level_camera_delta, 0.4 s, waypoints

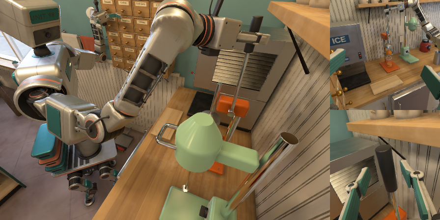R 247 105 456, 87 16 46, 48 -9 -87, 63. L -350 188 1124, 69 7 -72, -70 29 -65, 144. Camera 752, 1 64 77, 100 -2 0

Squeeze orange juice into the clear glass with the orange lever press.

R411492475501500502500 L500500500
